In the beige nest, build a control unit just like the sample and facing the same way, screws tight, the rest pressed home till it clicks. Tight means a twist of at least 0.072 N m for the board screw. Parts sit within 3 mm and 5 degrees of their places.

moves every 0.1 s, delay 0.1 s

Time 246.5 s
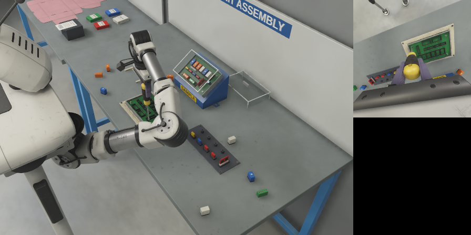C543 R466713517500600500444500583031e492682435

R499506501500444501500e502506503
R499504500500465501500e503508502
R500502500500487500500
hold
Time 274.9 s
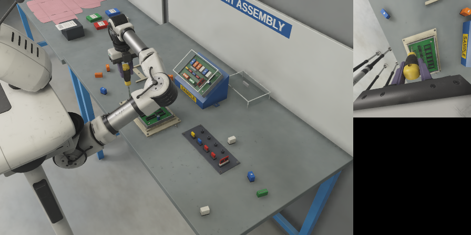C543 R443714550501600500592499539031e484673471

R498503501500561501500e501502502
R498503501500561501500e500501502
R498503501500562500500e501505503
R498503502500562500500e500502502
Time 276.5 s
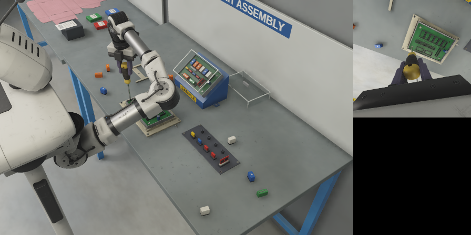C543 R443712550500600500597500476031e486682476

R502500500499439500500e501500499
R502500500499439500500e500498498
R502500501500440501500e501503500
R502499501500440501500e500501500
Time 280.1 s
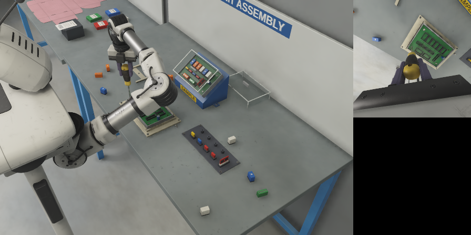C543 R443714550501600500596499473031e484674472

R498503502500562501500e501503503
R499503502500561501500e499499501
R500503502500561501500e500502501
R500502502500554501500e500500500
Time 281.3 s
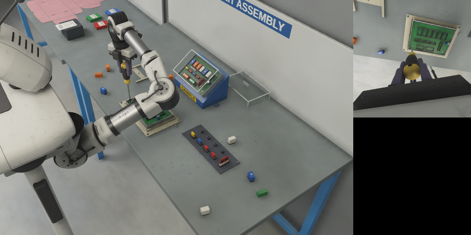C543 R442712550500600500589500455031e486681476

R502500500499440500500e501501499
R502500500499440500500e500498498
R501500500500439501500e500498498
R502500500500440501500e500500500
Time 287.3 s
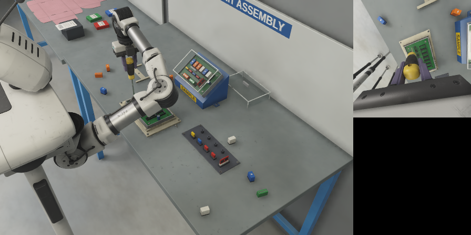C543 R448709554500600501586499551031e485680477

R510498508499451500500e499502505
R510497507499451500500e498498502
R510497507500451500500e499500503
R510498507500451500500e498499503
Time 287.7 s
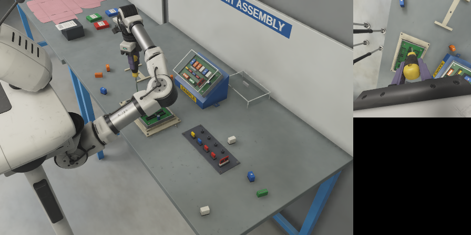C543 R452708558500600500530500595031e485680479

R511498508499451500500e498498503
R511498508499451500500e499504505
R510498507500451500500e498498503
R510499507500450500500e498498502
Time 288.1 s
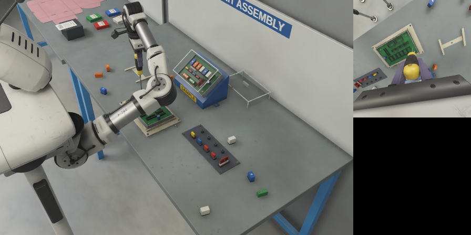C543 R457707561500600500459500591031e484681481

R511499507500450500500e499503505
R510501508500452500500e498499504
R509502507500458499500e498497502
R507501505500466499500e499501503
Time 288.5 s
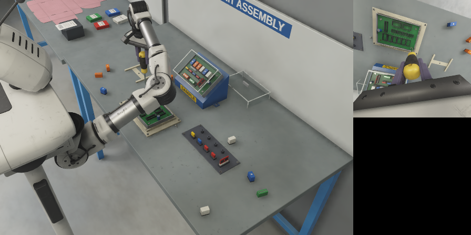C543 R461707564500600500409500541031e483681482

R505503504500479500500
R504505503500490500500
hold
R500501500500499500500
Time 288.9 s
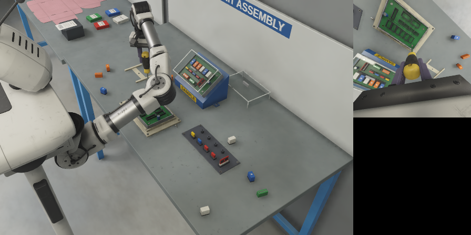C543 R463709566500600501401500515031e483682483

hold
hold
hold
R499505498500503500500
R498510496500505500500
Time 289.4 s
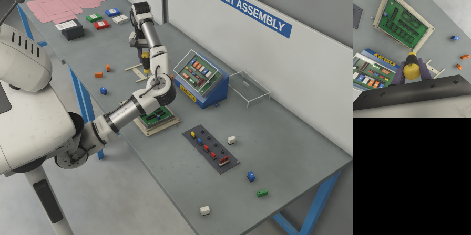C543 R463709566500600501401500515031e483682483

R499510497500505500500
R501507499499507500500
R501505499499523500500
R501504499500541500500
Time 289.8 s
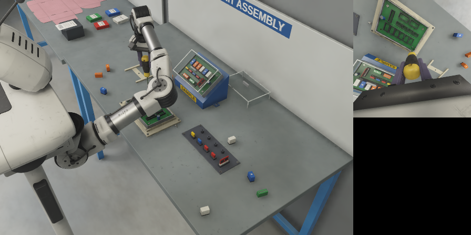C543 R463713565500600500404500527031e485683482

R501504499501553500500
R501505499500558500500
R500505498500560500500
R500505498500560500500
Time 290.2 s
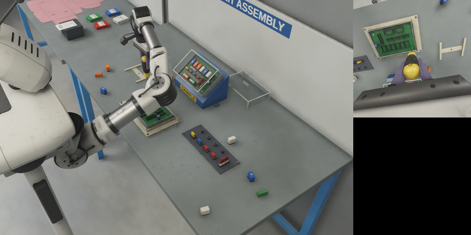C543 R463713564500600500452500587031e484680480

R500505498500560500500
R500505498499561500500e497491497
R500505499499561500500e498495499
R499505499499560500500e498497500
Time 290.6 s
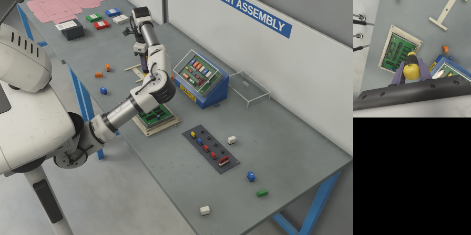C543 R463713564500600501538499592031e483674477

R499505499499560500500e500501501
R499505499499561500500e500501501
R499505499498561500500e500502502
R498505499498560500500e499501504
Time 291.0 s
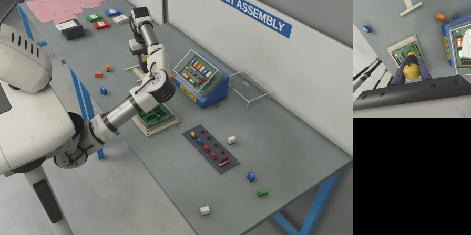C543 R462713564500600501596500528031e482673477

R498505499498560500500e500503504
R499505500498561501500e500502503
R499505500499561501500e501504504
R499505500499560501500e499500502
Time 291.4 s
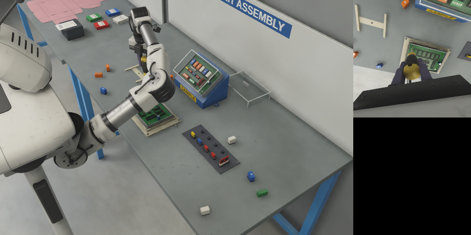C543 R462713564500600501581500442031e482674477

R499505501499560501500e500503503
R500505501499561501500e499501503
R500505501499561501500e501505504
R500502501500552501500e500502502
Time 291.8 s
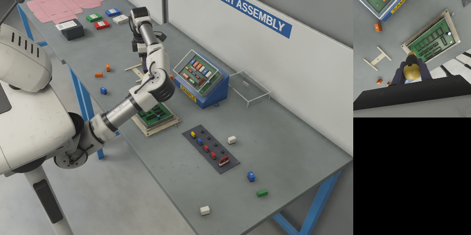C543 R462714564500600500505500400031e482674478

R500497500499510501500
R500492499499466501500
R499492499499444500500
R499497499500440500500
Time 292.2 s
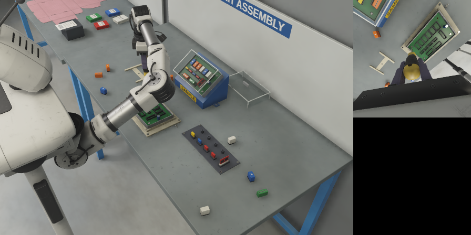C543 R462712564499600500510500400031e482675479

R500499499500440500500
R501500498500440500500
R500500499500440501500
R500500499499440501500
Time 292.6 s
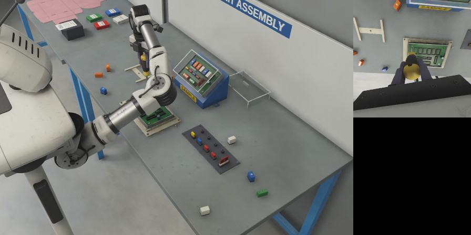C543 R462711564500600500584500445031e484680480

R502500499499440500500e500498499
R502499499500440500500
R501499499500440500500e501500498
R501501500500440501500e500498499
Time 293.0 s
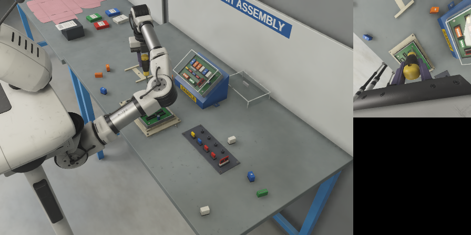C543 R462711563500600500595500531031e484682481

R502500501499440501500
R502499501500440500500e500500501
R501501501500440500500e500499499
R501501501499440500500
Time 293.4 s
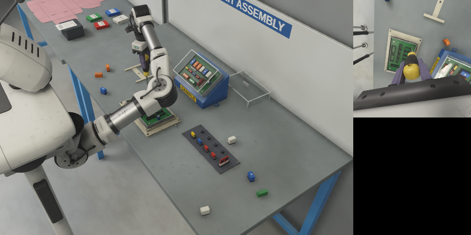C543 R463711564500600500535500594031e485682481

R500502501499440501500e499499500
R500502502499439501500
R500501501500439500500e501504502
R500503502500440500500e500499499
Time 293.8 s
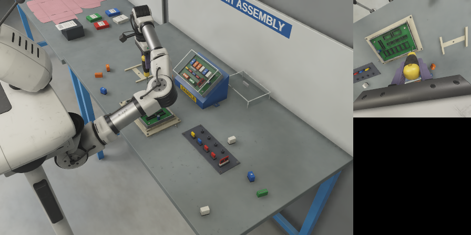C543 R463712564500600500448500585031e484683481

R500505501500440500500
R499505501499444500500
R499504501499465500500
R500504501500487501500
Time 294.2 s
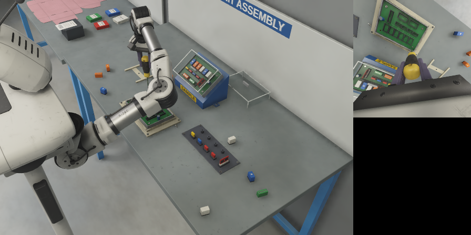C543 R463713565501600500402501520031e485684482

hold
hold
R500499500
R501494500
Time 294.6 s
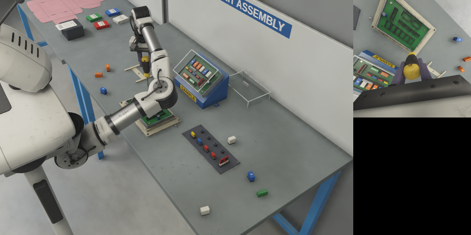C543 R463713565501600500401500514031e485685482

R501492500
R500493500500502500500
R500495500500508500500
R500495501500514500500
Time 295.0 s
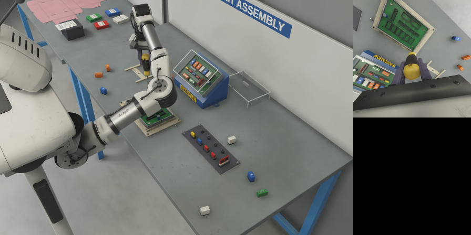C543 R463710565500600500401500517031e484684482

R500495502500512500500
R500495502500506500500
hold
hold
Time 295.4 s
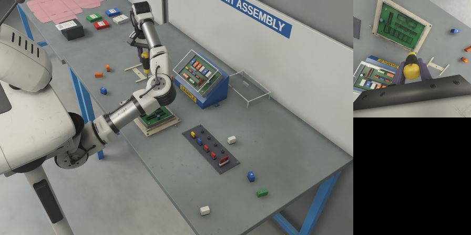C543 R463709565500600500405500531031e483682483

R500500500
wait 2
R500506499500503500500
R500512498500506500500
R500512499500505500500
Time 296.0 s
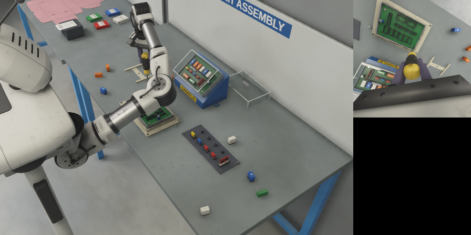C543 R463710565500600500406500533031e484683483

R500508499500506500500
R500505499500522499500
R500503499500541499500
R501503498500553500500
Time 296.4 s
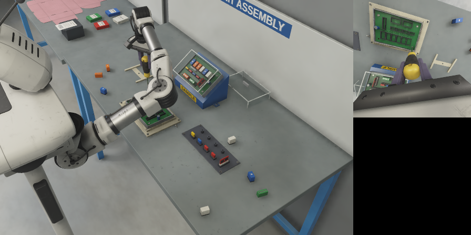C543 R463713565500600500417500556031e485683481

R501503498500558500500e497485493
R500503498500560500500
R499503498499560500500
R499503498499560500500
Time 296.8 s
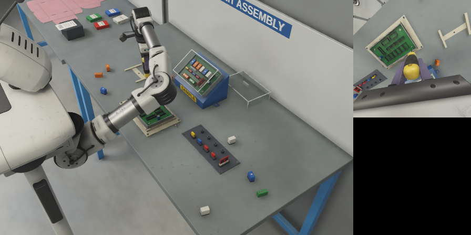C543 R463714564501600501489499599031e484677478

R499503498500560500500e498495498
R498502498500560500500
R498502499500560500500e500501501
R498502499500560501500e501502502
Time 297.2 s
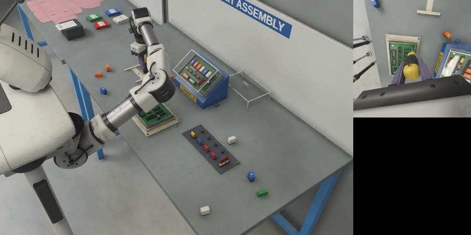C543 R463714564501600500570499571031e482673477

R498502500500560501500e501503502
R498502500500560501500e500502502
R498502501500560500500e499500502
R498502501500561500500e500501502
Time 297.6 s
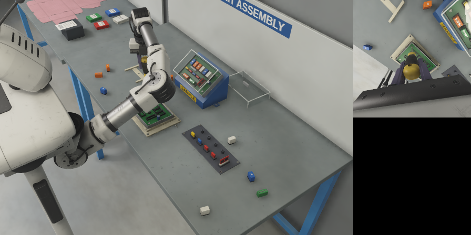C543 R462714564501600500599499489031e482674477

R498502501500561500500e500501502
R499502502500560500500e500503502
R499502502500560500500e499501502
R500502502500560500500e501504501
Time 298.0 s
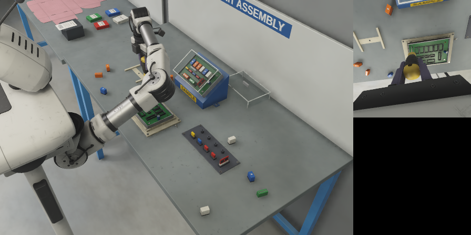C543 R462714564500600500553500415031e482674478

R500502502501560500500
R501502502501560500500e501502501
R501501501500552500500
R501497501500511500500
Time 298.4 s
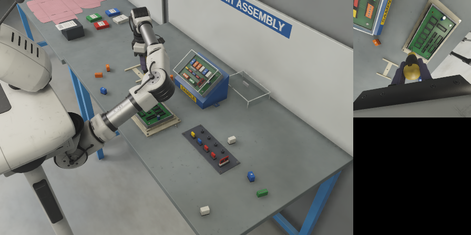C543 R462714565500600500469500405031e482674478

R500492499500466500500
R499492499499444500500e504514506
R499496499499440500500e503512505
R499499499499440501500e503509502
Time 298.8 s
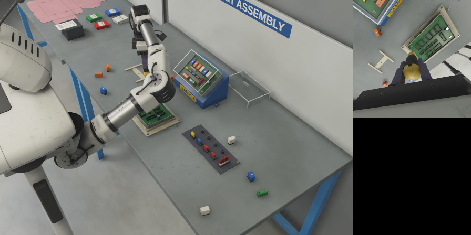C543 R462712564500600500516500401031e482676479

R500499498500440500500
R500500498500440500500
R501500499499440500500
R501500499499440500500e501504501
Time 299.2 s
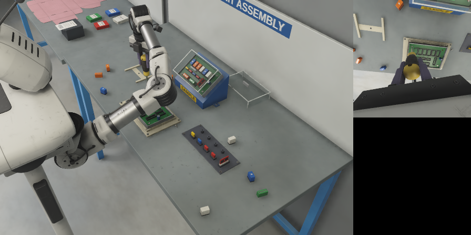C543 R462712564500600500587500450031e484681481

R501500499499440501500e500500499
R502499499499440501500
R502499500500440500500e500498499
R502500500500440500500
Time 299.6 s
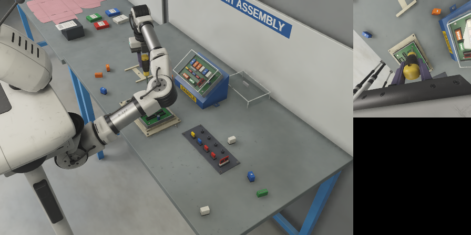C543 R462711563500600499593500537031e484683481

R501499500499440500500e500501501
R501501501499440501500e499498500
R501502502499440501500
R501502501499439500500e500499500
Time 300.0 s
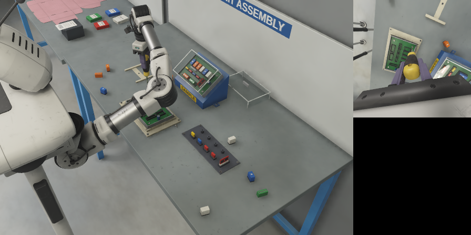C543 R463712564501600500530500595031e484682481

R501502501500439500500e500498499
R500501501500440500500
R500503502499440501500e500501501
R500505502499440500500
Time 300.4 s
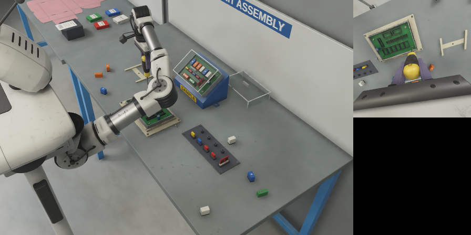C543 R463713564501600500443500582031e485683481

R499505501499444500500
R499504501499464500500
R500502500
hold
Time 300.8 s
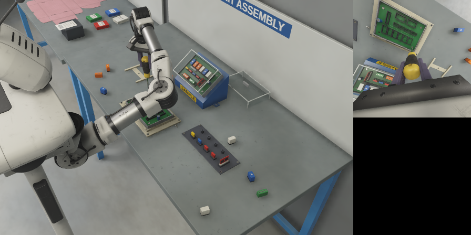C543 R463714565501600500405500531031e485685482

hold
R501502499500525500500
R501503499500550500500e498488494
R501503498500561500500
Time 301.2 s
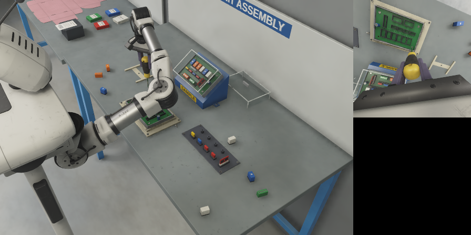C543 R463714565501600501415500553031e485685482

R501503498500562500500
R500503498500561500500
R500503498500561500500
R499503498500562500500
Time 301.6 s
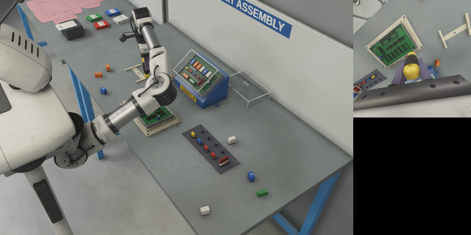C543 R463714564501600501488500599031e484679479

R499503498500562500500
R499503498500561500500e499497499
R498503499500561500500
R498503499500562501500e500502502
